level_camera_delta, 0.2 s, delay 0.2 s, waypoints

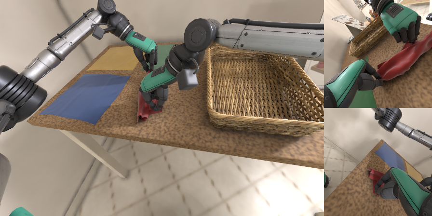R -53 284 263, -5 100 1, -97 -5 22, 0, tips 13 46 124, 16 53 126, 7 45 63, -10 43 56, -22 42 51. L -84 267 448, 0 100 0, -98 0 21, 0, tips 16 -40 126, 18 -54 126, 7 -45 63, -10 -43 56, -22 -42 51. Base. Head 22 28. Camera 1098, -10 73 67, 99 14 0

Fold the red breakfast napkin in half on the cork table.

R517504486500500500500t508533482i507467480m500500500r500500500l500500500 L488493506500500499501t500483495i501516494m500500501r500500500l500500500 B500500500 E500500
